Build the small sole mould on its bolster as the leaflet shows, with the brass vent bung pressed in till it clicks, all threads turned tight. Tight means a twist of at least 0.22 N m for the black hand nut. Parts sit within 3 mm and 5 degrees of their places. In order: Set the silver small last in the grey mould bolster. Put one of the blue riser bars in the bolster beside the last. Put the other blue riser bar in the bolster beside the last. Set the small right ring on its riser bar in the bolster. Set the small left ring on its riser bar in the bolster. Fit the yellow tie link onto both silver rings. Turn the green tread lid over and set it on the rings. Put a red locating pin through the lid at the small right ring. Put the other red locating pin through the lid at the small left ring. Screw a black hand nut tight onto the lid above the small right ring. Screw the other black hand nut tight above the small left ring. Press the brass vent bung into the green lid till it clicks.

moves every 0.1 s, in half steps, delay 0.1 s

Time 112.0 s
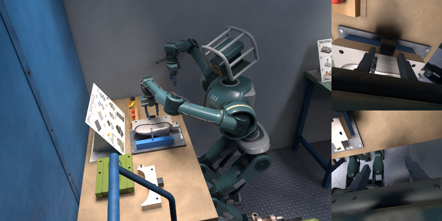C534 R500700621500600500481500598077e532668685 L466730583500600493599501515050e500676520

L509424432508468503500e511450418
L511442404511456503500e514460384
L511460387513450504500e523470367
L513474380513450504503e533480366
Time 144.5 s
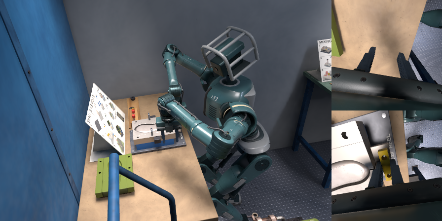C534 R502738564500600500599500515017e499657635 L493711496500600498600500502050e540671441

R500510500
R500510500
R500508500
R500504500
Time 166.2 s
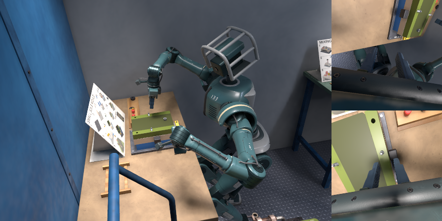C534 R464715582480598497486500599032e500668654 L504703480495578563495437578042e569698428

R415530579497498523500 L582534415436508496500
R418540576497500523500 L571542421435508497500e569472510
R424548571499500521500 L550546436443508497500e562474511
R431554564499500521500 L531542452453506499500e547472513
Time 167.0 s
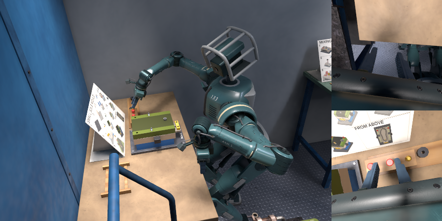C534 R433732610452587493485500599036e508684672 L525715455500600500500500600042e592686432

R499500499
hold
hold
hold
hold
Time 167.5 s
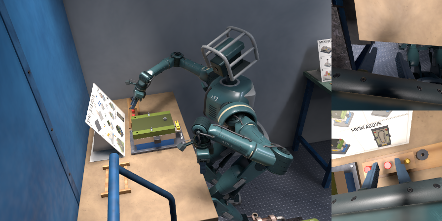C534 R432733611451587493485500599036e508684673 L525715455500600500500500600042e592686431

R499500499
hold
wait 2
R499516499500500500497
R499532499
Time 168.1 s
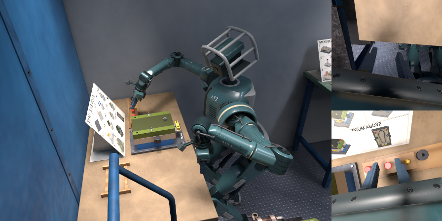C534 R432733611451587493485500599036e508684672 L525715455500600500501500600042e592686431

R499536499
R499532499
R500526500
R500520500
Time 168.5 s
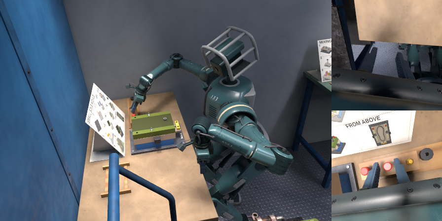C534 R431740610451587493485500599033e507687672 L525715455500600500501500600042e592686431

R500510500
hold
hold
R500500500500500500467
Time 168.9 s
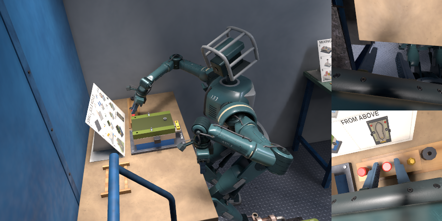C534 R432743610451587493485500599033e507688672 L525715455500600500501500600042e592686431

hold
hold
hold
hold
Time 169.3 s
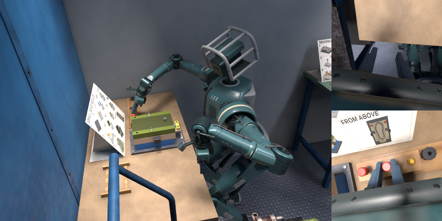C534 R431743610451587493485500599018e507688672 L525715455500600500501500600042e592686431

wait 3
R500484500
R500464500
R500442500
R501428499e504466496
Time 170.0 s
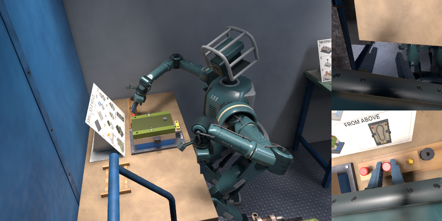C534 R431739610451587493485500599018e507687672 L525715455500600500501500600042e592686431

R503418486500504500500
R509414469500510500500
R514412446500516500500
R518410425500518500500
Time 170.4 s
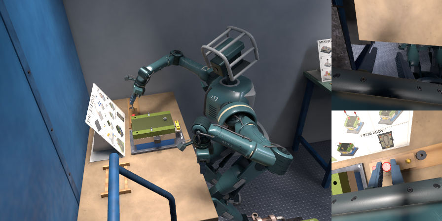C534 R432722607451587494488500599018e506679669 L525715455500600500500500600042e592686431

R521422408500522500500
R526438398500524500500
R527464394500526500500
R526490398500526503500e476466400
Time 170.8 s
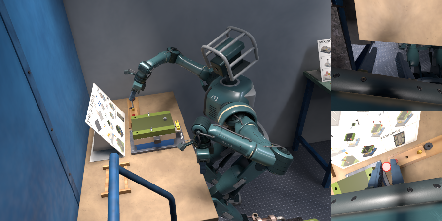C534 R437705589451587502505500600018e500668653 L525715455500600500500500600042e592686431

R514524432500520503500e483488432
R507546470500510500500e487508473
R500536494
R500514500
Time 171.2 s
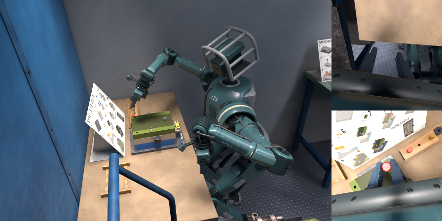C534 R441708573451586510519499598018e495665638 L525715455500600500501500600042e592686431

hold
R500500500
R500500500
R500508500497500500500
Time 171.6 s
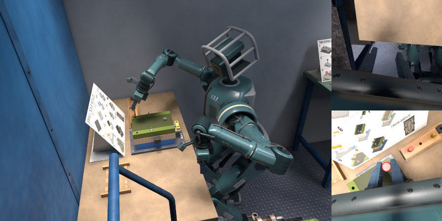C534 R441710573451587510519500598018e495665638 L525715455500600500501500600042e592686431

R500516500
R499520501
R499522501
R500532500
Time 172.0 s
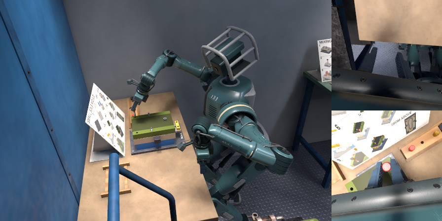C534 R441714573451587509519501598018e495667639 L525715455500600500501500600042e592686431

R500540500
R500542500
R500540500
R500534500
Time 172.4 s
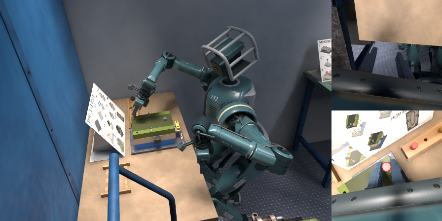C534 R441722573451587509519501598018e493670639 L525715455500600500501500600042e592686431

R500524500
R500510500
R500502500
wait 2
R500502500499500499513
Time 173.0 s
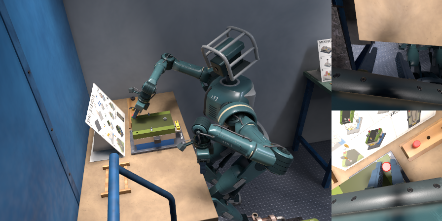C534 R441726573451587509519501598018e493673640 L525715455500600500501500600042e592686431

hold
R499502501500500500500
hold
R499492501
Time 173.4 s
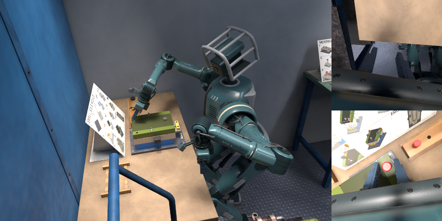C534 R441726573451587508519501598031e493673640 L525715455500600500501500600042e592686431

R500476500 L500500500
R497456508500502497500
R489440523499504493500
R477454551497508483503
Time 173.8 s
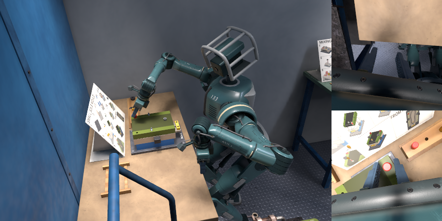C534 R440721574452587509519501598031e493671640 L525715455500600500501500600042e592686432

R470488581494514475500
R473532592493516470500
R483568582493516470500
R496582558493514473500
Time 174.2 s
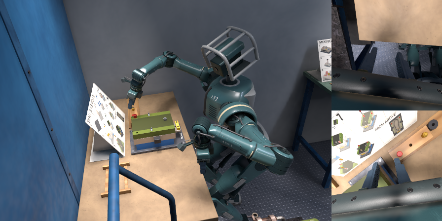C534 R435718589468594509528501596034e495672646 L525715455500600500501500600042e592686432

R503574531494510480500
R503550511496506490500
R501522504499504496500
hold
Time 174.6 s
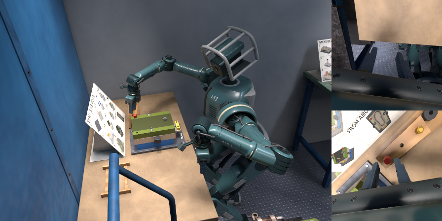C534 R435733597483598506536500593034e494681650 L525715455500600500500500600042e592686432

hold
hold
R500516497
R500530497500498500497
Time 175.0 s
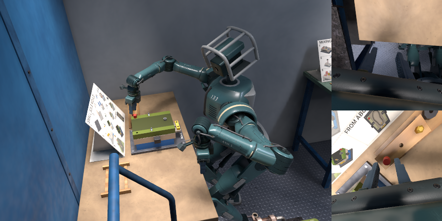C534 R435734598484598507537500593034e494681650 L525715455500600500501500600042e592686432

R500536500
R500532500e500508503
R500526500e500502500
R500518500e499502499
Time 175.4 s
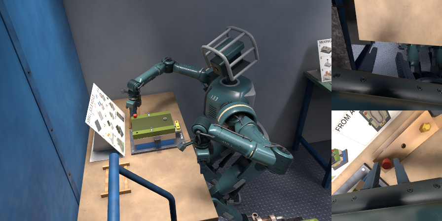C534 R435741597484598507536500593031e493683650 L525715455500600500501500600042e592686432

R500510500e499508501
Re499502499
hold
R499498499500500500469
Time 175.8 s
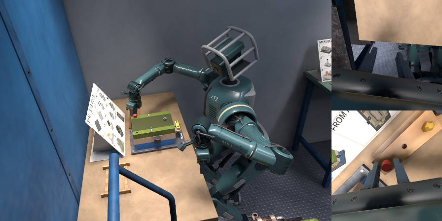C534 R435743598484598507536500593031e493684650 L525715455500600500501500600042e592686432

hold
hold
hold
hold
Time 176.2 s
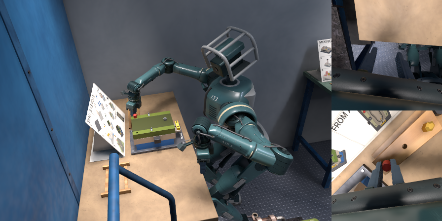C534 R435743597484598507536500593018e493684650 L525715455500600500501500600042e592687431

hold
R501486501
R501468501
R500448500
R499434499
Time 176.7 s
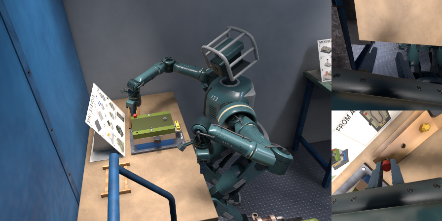C534 R435739598484599507536500593018e494682650 L525715455500600500501500600042e592687431

R496424499500494500500
R493420496500484500500
R492410480500468500500
R493402462500456500500
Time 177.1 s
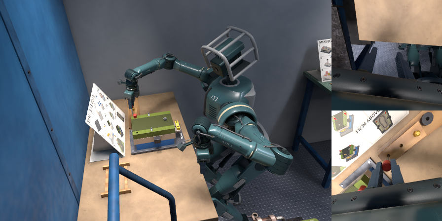C534 R433722597484599505528500596018e494676649 L525715455500600500501500600042e592687431

R500406438500452500500
R507418419500454500500
R514434404500456500500
R520448395500458500500
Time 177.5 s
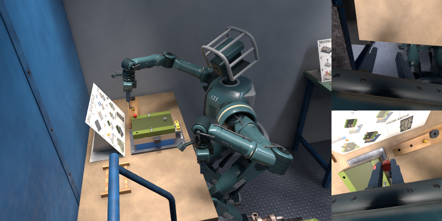C534 R434703582483599499493500600018e494669637 L525715455500600500500500600042e592687431

R526466390500460500500
R528480387499460501500
R531500387499458501500
R534516390500458500500
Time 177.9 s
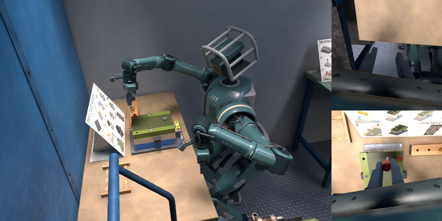C534 R440696558484599494463500593018e493665620 L525715455500600500501500600042e592687431

R534538401500462500500
R530552417500466500500
R517558449499478501500
R507554479499490501500
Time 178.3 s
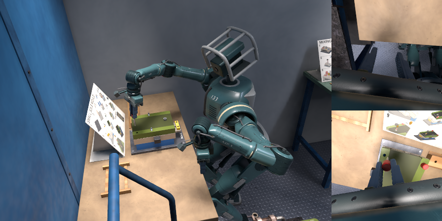C534 R447705538486599490439500579018e493669606 L525715455500600500501500600042e592687431

R503534497
R500512500
R500500500
hold
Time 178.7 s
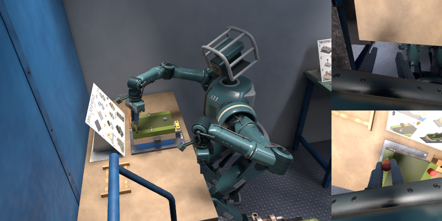C534 R447711537486598489437500578018e491672607 L525715455500600500501500600042e592687431

R500502500
R499508501
R499516501500500497500
R500520500e500502506
R500522500e499502504
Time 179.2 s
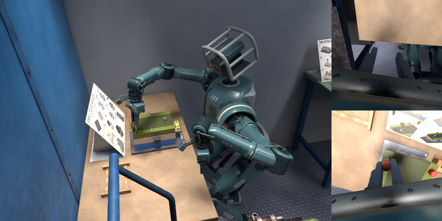C534 R447713537487599489437500578018e491673607 L525715455500600500501500600042e592687431

R501530501
R500540500
R499544501
R499540501
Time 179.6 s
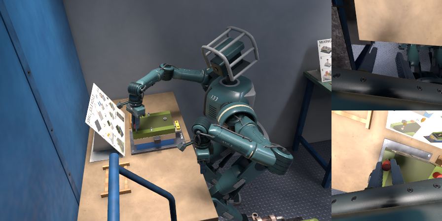C534 R447720537487599489437500578018e490675608 L525715455500600500501500600042e592686431

R500532500
R500522500
R500512500
hold
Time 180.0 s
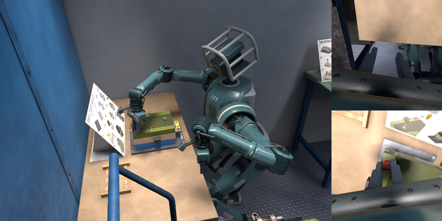C534 R447726537487599489437501578018e489679609 L525715455500600500500500600042e592686431

hold
R500500500
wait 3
R500500500500500500513
hold
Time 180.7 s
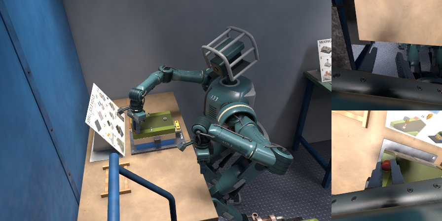C534 R447727537487599489437501578018e489679609 L525715455500600500500500600042e592687431

hold
hold
R500494500
R500482500
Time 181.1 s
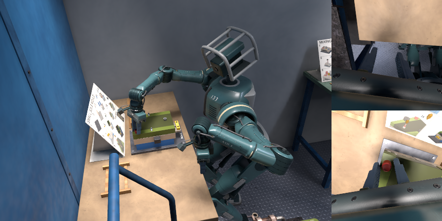C534 R447727537487599489437501578031e489679609 L525715455500600500501500600042e592687431

R499466510500504500500
R493456533500516500500
R489458562500530500504
R483472593500542500500
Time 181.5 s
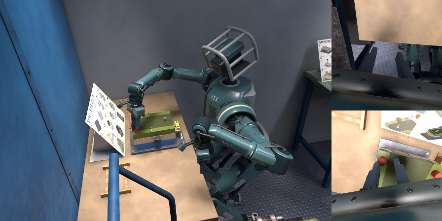C534 R446719542486599490444500583031e489676611 L525715455500600500501500600042e592687431

R480486613501550499500
R480496622501552499500
R480500622501548499504
R480504622501546499500
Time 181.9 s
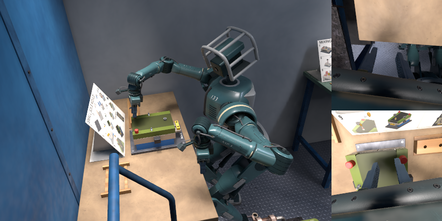C534 R442716566484599496477500597039e490673629 L525715455500600500501500600042e592686431

R479506620501544499500
R479510620500542500500e523500574
R479512620500542500504
R480516619501542499500
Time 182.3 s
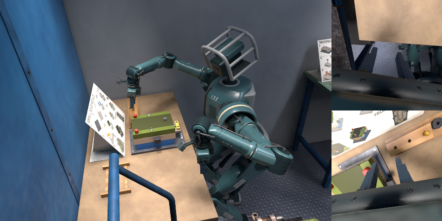C534 R437718592484599501510500600043e494674646 L525715455500600500500500600042e592686432

R480520619501542499500
R480522619500540500500
R480524619500540500504
R480528616501542499500
